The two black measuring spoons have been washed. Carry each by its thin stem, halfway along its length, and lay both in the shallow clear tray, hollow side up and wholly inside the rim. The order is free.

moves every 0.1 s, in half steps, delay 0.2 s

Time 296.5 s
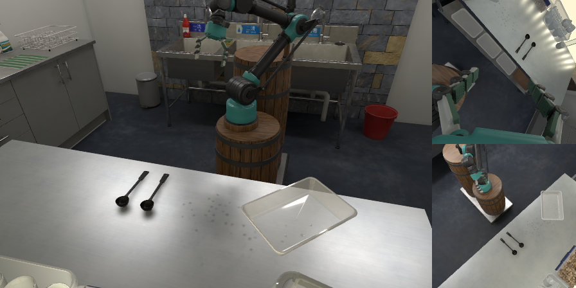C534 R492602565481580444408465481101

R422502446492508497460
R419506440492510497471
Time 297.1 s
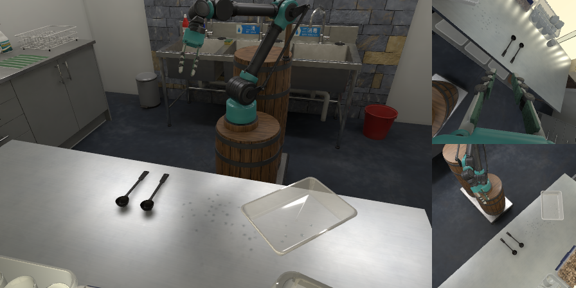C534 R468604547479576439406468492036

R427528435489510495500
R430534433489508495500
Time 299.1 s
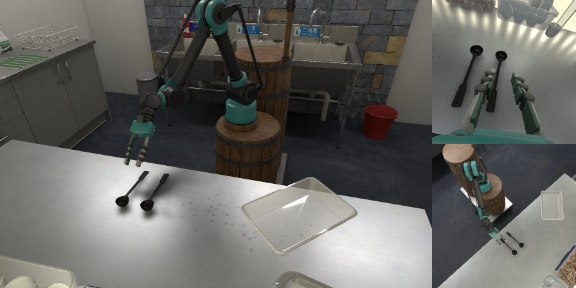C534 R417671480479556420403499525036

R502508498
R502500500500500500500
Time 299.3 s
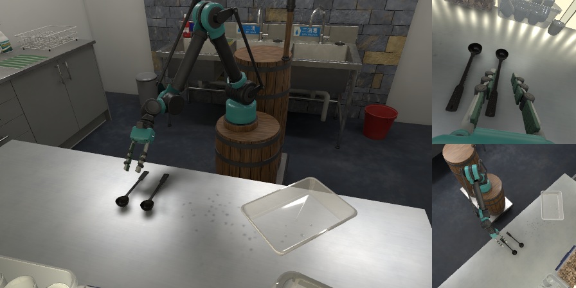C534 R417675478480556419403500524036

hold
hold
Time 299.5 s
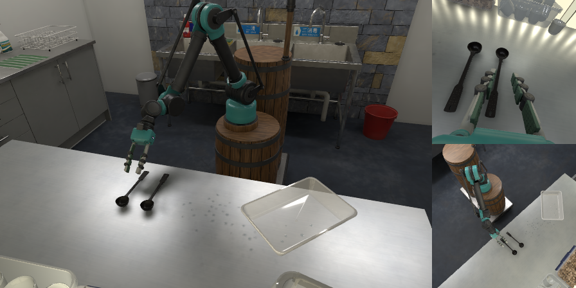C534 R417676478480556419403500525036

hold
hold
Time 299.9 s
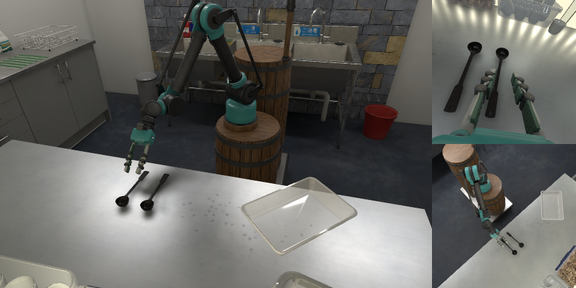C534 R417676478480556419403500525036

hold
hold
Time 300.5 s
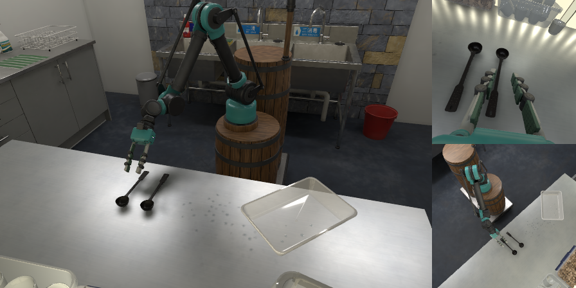C534 R417675478480556419403500525036

R506528465
R502530470
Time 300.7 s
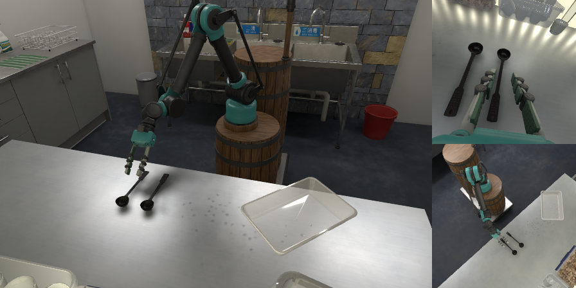C534 R418678475480556419403500525036

R500528480
R501524488
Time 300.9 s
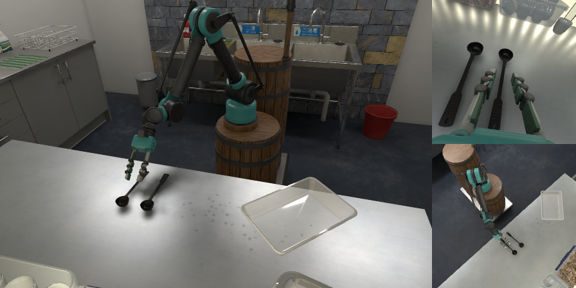C534 R419681471480556419403500525036

R501518492
R500510496
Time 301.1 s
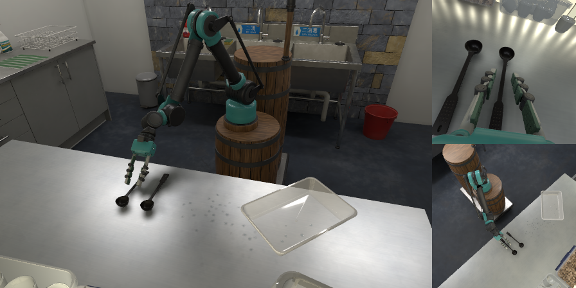C534 R418684469480556419403500525036

R502502500
hold
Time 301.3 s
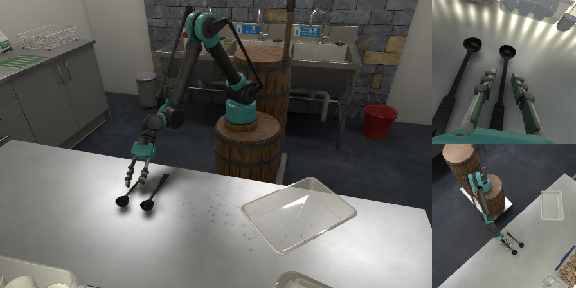C534 R418687468480555419403500525036

hold
hold
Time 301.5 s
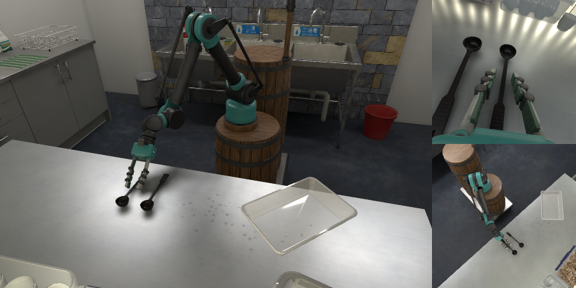C534 R418687468480556419403500525036

R502496500500500500471
hold
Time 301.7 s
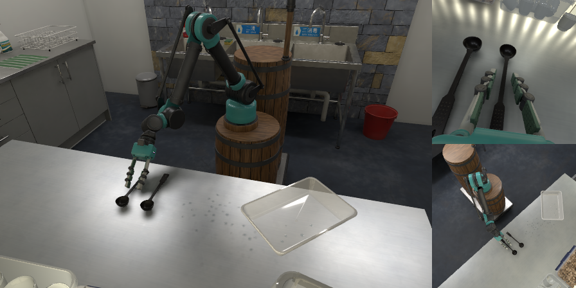C534 R418687468480556419403500525036

hold
hold
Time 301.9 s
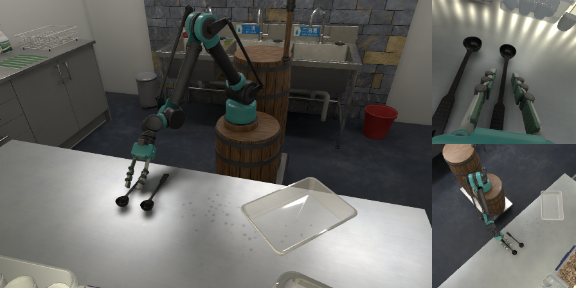C534 R418687468480556419403500525036

hold
hold
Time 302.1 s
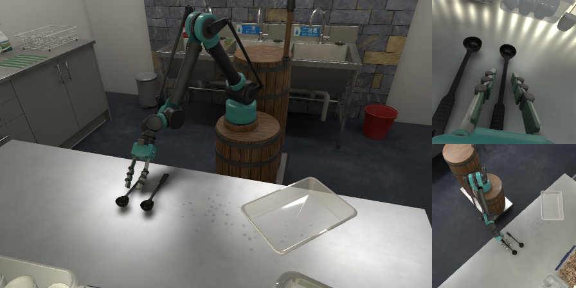C534 R418687468480556419403500525033

hold
hold
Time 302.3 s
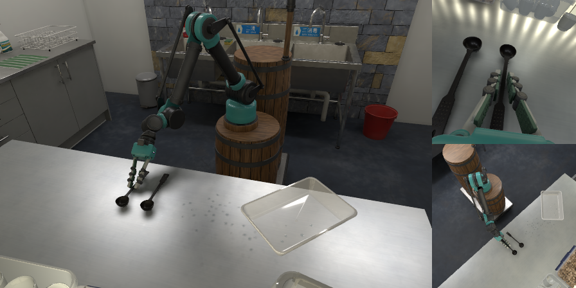C534 R418687468480556419403500525016

R502498500500500500496
hold
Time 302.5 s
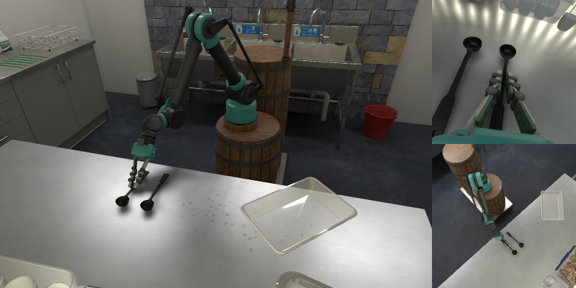C534 R418687468480556419403500525009

hold
hold
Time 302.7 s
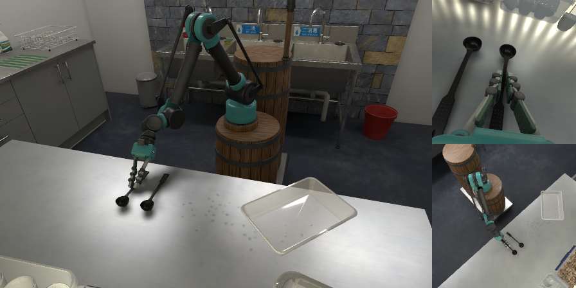C534 R418687468480556419403500525009

hold
hold
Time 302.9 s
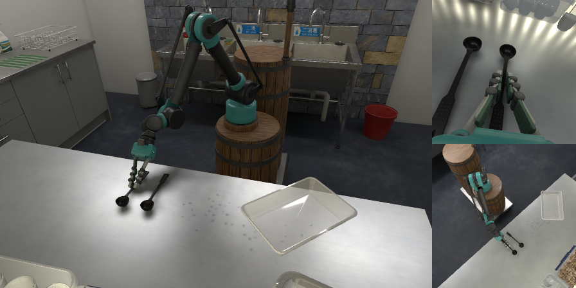C534 R418687468480556419403500525009

hold
hold
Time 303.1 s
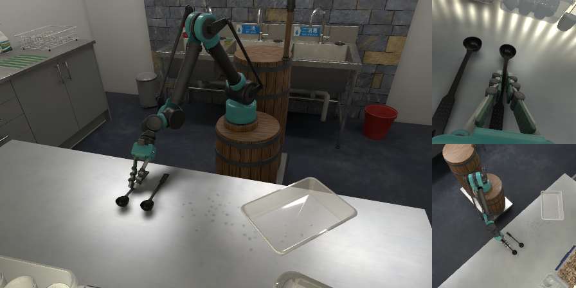C534 R418687468480556419403500525009

R504480500
R506460499
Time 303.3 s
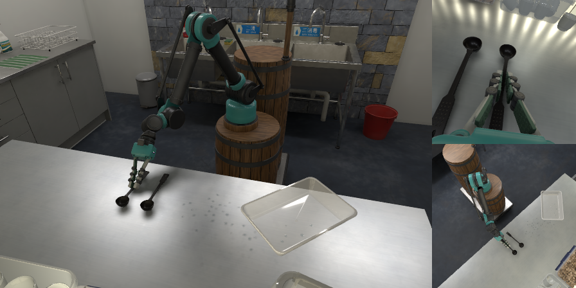C534 R418687468480556419403500525009

R517444496494500503500
R525434493483500506500
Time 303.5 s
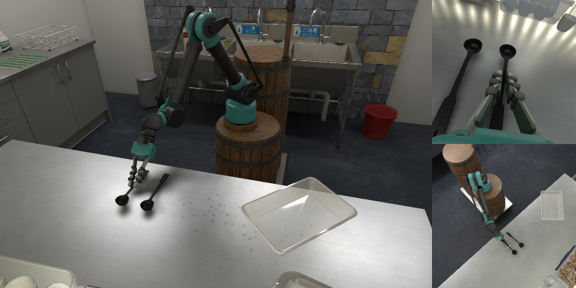C534 R418685468480556420403500524009

R536434488473500507500
R544442483467500508500
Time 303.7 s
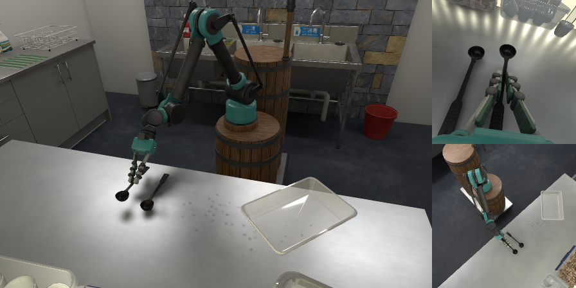C534 R420678467479553418403500524009

R551448480463504510500
R559452479463504510500
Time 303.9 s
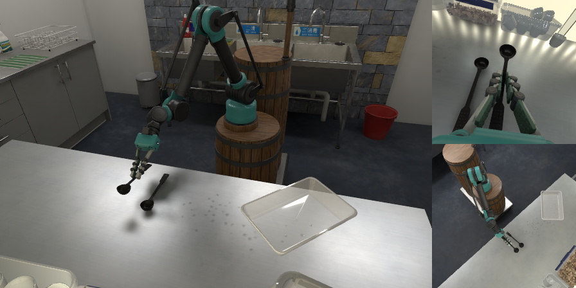C534 R423673466478546414403500524009

R571454476463506510500
R582458472464508512500
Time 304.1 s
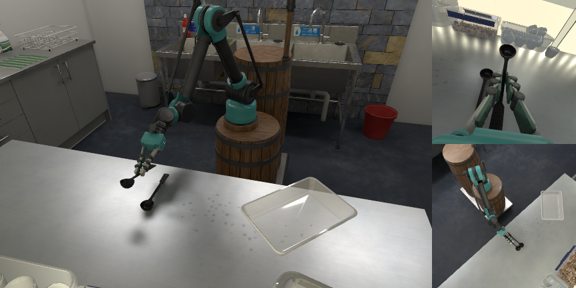C534 R430667463475530408404500526009

R592462469469510510500
R594468469477512507500
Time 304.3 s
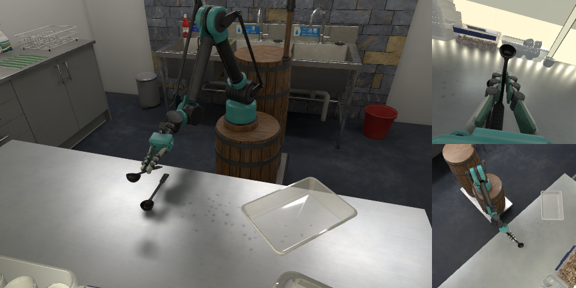C534 R438662460472517406404500529009

R569480478487508505500
R540490489494504501500
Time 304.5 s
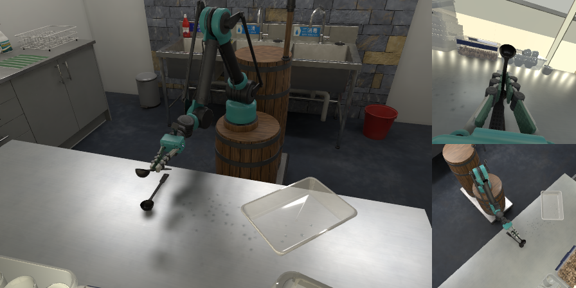C534 R448658456467506406406500533009

R523494495498502500500
R523494495
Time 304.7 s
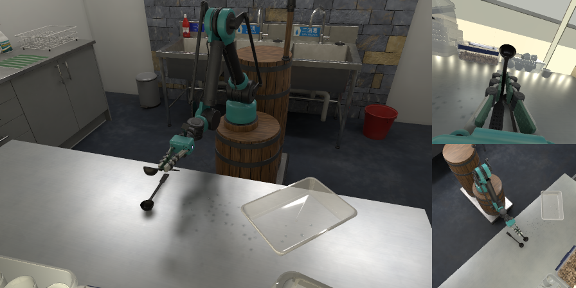C534 R454657454464502407407500536009

R523494493500502502500
R523494493498502502500
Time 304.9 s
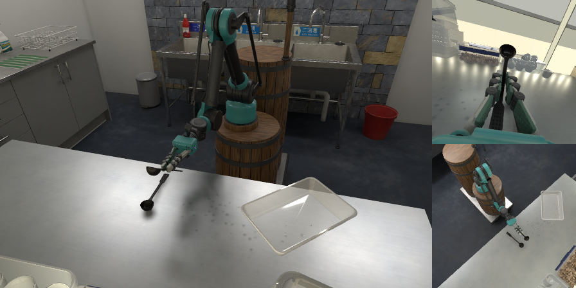C534 R457656454464502407407500536009

R521494492498502500500
R523492493498502500500
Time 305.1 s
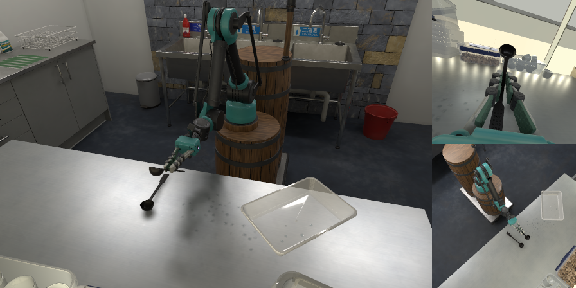C534 R459656453463501407407500537009

R525492493498504502500
R542492487502506500500
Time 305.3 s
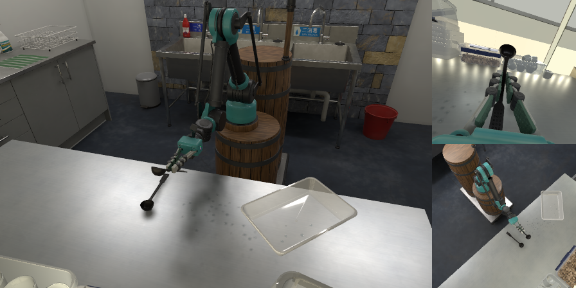C534 R461656452462501407407500538009

R576492475504508498500
R601492466509510495500
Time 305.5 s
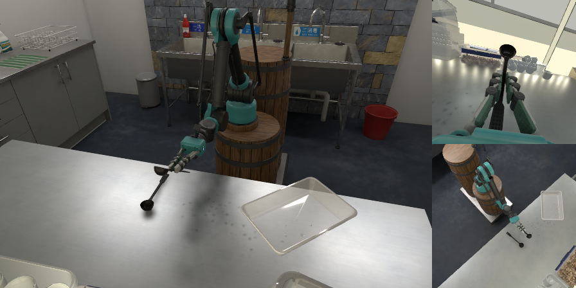C534 R464655451461500408408500539009

R607494465511512495500
R605496466513510494500
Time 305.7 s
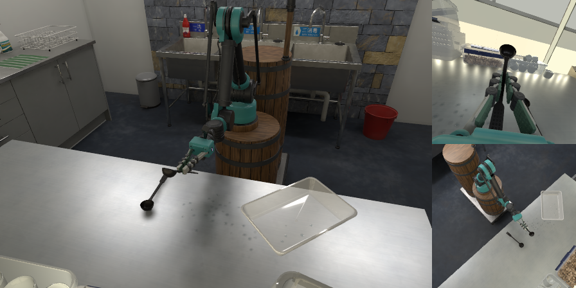C534 R471655448459501409409500541009

R605498464515510492500
R603502464517510490500
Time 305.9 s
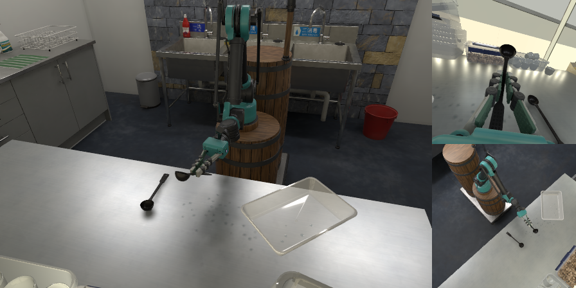C534 R485654443453507412412500547009

R603504466520510488500
R603506466520512486500
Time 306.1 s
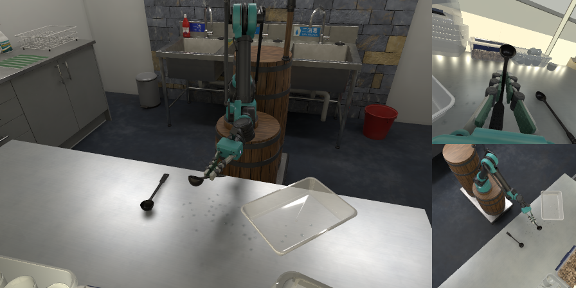C534 R497655439450515415414500551009

R603506466520512486500
R601510464520514486500
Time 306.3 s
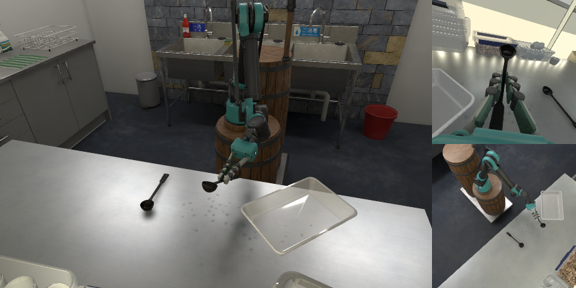C534 R508655435447524419416500555009

R601512466518518486500
R601514466516520486500
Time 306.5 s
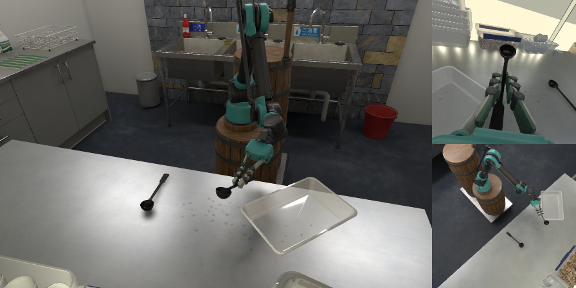C534 R519657431444533424419500559009

R601516468516522486500
R599518466514526486500
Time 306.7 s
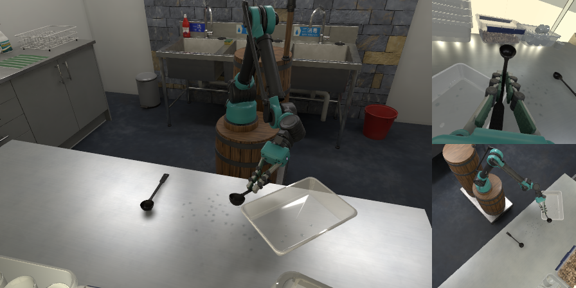C534 R528658428441539429423500564009

R599522466510530487500
R594524469507530491500
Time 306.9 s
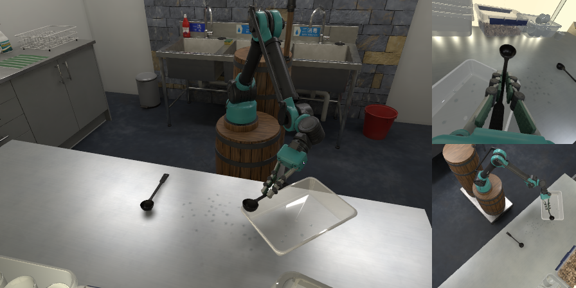C534 R542661424437548439430499572009

R586524472505530493500
R567522478503524494500
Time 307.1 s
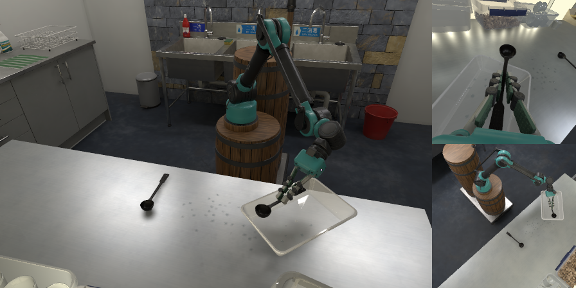C534 R553664420432553449440500580009

R548516484500514498500
R527510491498506500500
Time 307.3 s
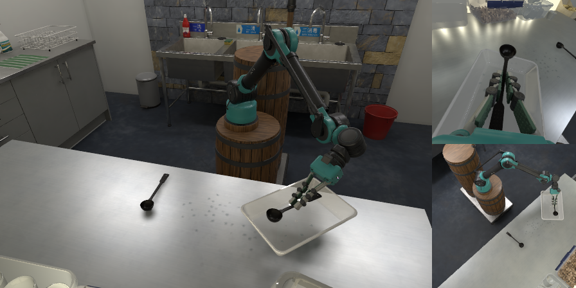C534 R562667416428555458449499586009

R512504497
R502498500
